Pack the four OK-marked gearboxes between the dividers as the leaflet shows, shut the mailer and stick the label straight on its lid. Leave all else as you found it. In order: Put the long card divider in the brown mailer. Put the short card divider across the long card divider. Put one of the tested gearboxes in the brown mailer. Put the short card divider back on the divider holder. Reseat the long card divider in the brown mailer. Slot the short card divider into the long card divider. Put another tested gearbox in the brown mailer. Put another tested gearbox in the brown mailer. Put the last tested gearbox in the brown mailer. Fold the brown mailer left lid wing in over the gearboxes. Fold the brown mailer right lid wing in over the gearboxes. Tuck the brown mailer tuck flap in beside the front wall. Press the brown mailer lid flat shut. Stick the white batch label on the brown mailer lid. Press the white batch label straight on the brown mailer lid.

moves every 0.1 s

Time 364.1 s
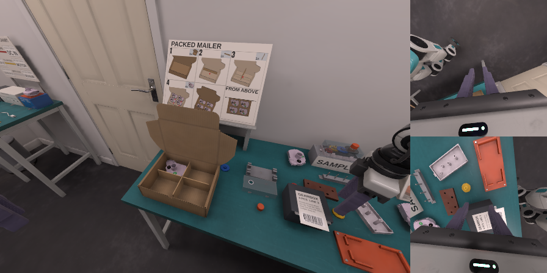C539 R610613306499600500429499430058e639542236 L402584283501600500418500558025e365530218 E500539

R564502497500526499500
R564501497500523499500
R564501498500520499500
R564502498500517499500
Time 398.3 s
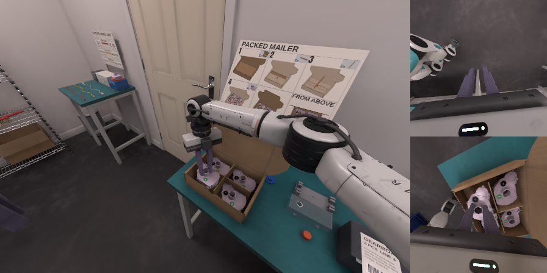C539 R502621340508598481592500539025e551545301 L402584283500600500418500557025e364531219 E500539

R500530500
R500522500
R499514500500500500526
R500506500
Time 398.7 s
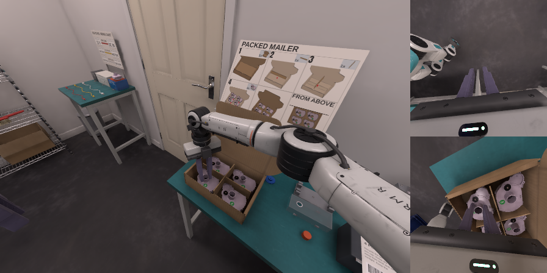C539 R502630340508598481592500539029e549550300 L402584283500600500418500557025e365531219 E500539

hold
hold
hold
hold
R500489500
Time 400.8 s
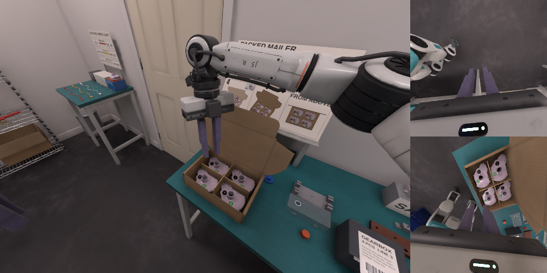C539 R506581328508598481592500539026e563522301 L402584283501600500418500557025e365531218 E500539

R501500500 L501500501 B500500461
B500500447
R501500500 B500500437
R501500500 B500500432
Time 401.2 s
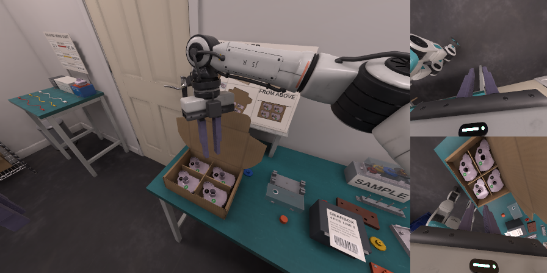C539 R506581328508598481592500539026e561521302 L402584283501600500418500557025e364531216 E500539

L501500500 B500500432
B500500435
L500500500 B500500443
B500500454
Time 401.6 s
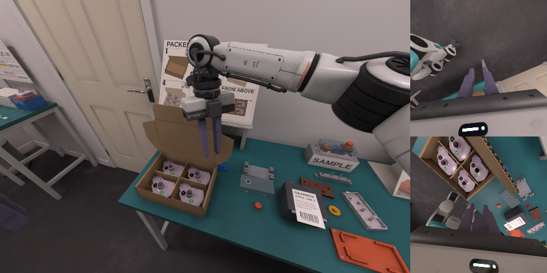C539 R506581328508598481592500539026e562522301 L402584283500600500418500557025e364531217 E500539

B500500468
R499500500 L499500499 B500500484
R498500500
L499500499
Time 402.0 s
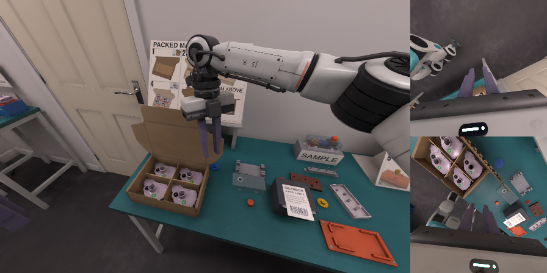C539 R506581328508598481592500539026e563522300 L402584283500600500418500557025e364531219 E500539

hold
hold
hold
L500500501
L502501506500502499500
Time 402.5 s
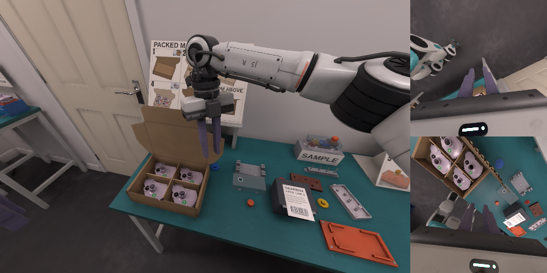C539 R506581328508598481592500539026e563522301 L402584283501600500418500557025e365531219 E500539

L505502514500505497500
L507503522500508496500
L510503528501510497500
Re500500499 L513502533501513498500e503516540
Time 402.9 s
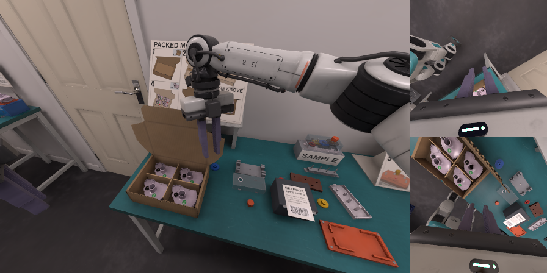C539 R506581328508598481592500539026e563522300 L406585293506600500426504568025e364537229 E500539

L515500536500515499500e505511545
Re500500500 L516497541501517502500e510502551
Re500500500 L516495538500516505500e513495547
Re500501500 L513492532501513506500e514491541
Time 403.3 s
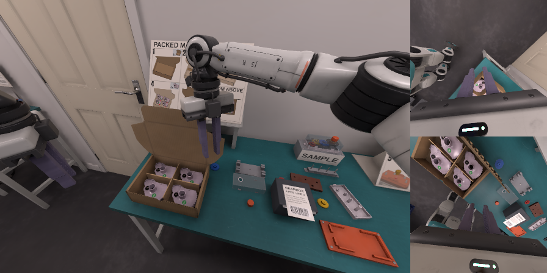C539 R506581328508598481592500539026e563521300 L412584309502600498444503583025e368538250 E500539

L509491526501511506500e514488532
L506492520501509506500e511489523
L503494513501505504500e508493515
L502498505501502502500e503496505
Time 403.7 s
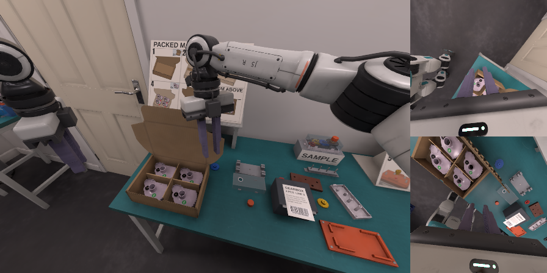C539 R506581328508598481592500539026e563521300 L415580317494600499453498588025e373534261 E500539

Le500499500
L500500500
hold
hold
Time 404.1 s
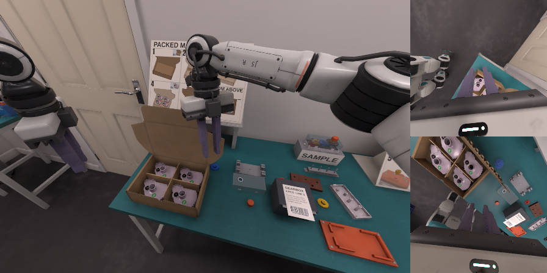C539 R506580328508598481592500539026e563521300 L415581317494600500454498589025e373534261 E500539

R501494501500498500500 L503499507500501500500
R501486503500494500500 L507496517499502500500
R503481508501485501500e493482496 L513494532499508501500
R505481515502475501500e491479494 L518492546499515501500e528485537
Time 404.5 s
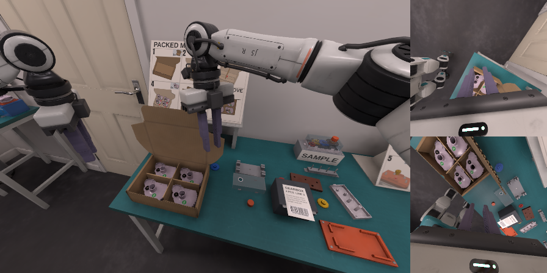C539 R507574331511598483585500553026e562518300 L419579327494600499462499592025e378533269 E500539

R507485520502468502500e490483494 L521490554499525503500e536482543
R507491523502463502500e492491497 L522488559500534504500e545485543
R506496526502462502500e494498499 L522489560500535504500e551487540
R506500527502465502500 L522490559500530504500e554488535
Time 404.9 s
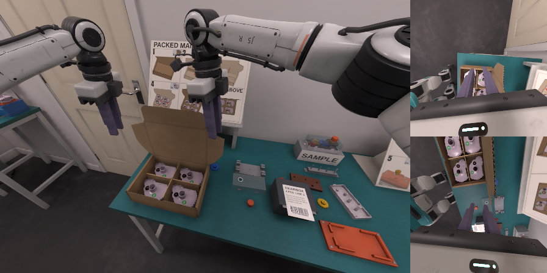C539 R510571341514599493545500589026e558513298 L428574352489599500507501600025e397526287 E500539

R506504525501473502500 L519494550501521503500e550491527
R506506522500483501500 L515499539502512502500
R504508515500491501500 L509503527502505501500
R502510509501496500500 L505507517
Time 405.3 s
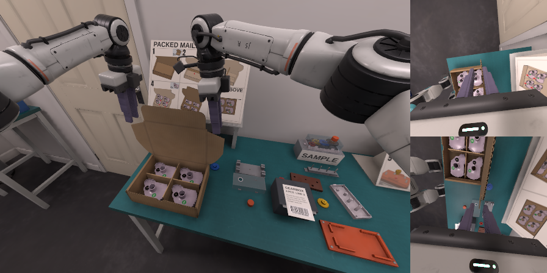C539 R512574349513599496523501597026e555516299 L434574367487599502522501597025e416523297 E500539

R501508505 L502506509
hold
L500501501501501500500
hold
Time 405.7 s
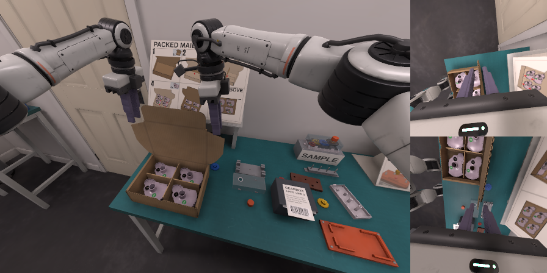C539 R512575350514599497523500597026e555517299 L434575369487599503523500597025e418524298 E500539

hold
R501505499 L500505500
R502513499 L498512500
R503520499 L497519501
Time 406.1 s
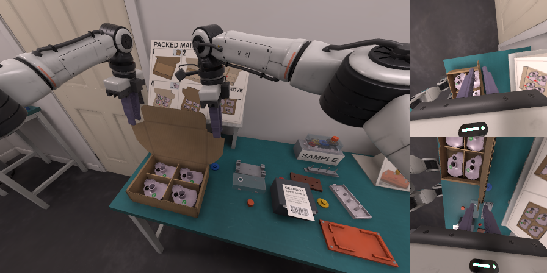C539 R513579350514599497523500597026e556518299 L434579369487599503523500597025e417525298 E500539

R503523499 L497523501
R503521499 L497522500
R502518499500500501493 L497518501500500500493
R502511499 L498511500
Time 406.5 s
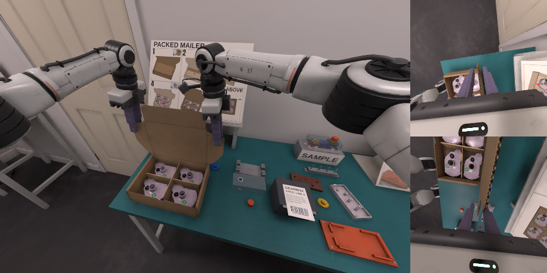C539 R514587350513599497523500597026e560522300 L432588369487599503523500597025e415530297 E500539

L500504500
R500500500500500500493 L500500500500500500493
L500500500
R499500500500500500495 L500500500500500500496
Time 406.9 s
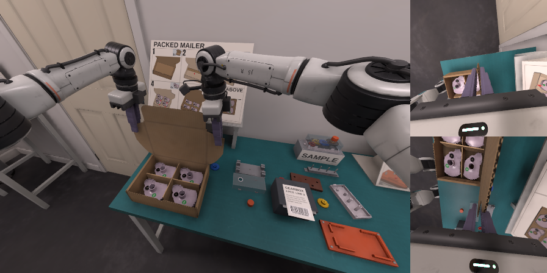C539 R514588350513599497523500597006e560522301 L432588369487599503523500597004e415531297 E500539

hold
R500500500500500500497 L500500500500500500497
hold
hold
hold
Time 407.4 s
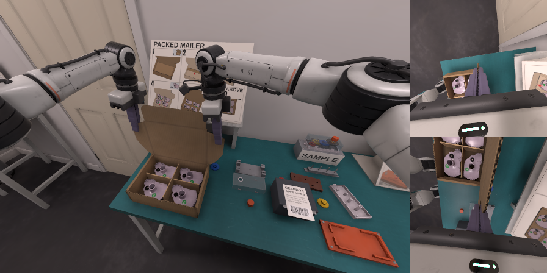C539 R514588350513599497523500597002e560522301 L432588369487599503523500597002e415531297 E500539

R500500498500504499497 L500500498500496500500
R499500496500510499500 L499500496500490500504
R498500493500519500500 L499500492500481500500
R496501490499527500504 L500500489500473500500e498498500
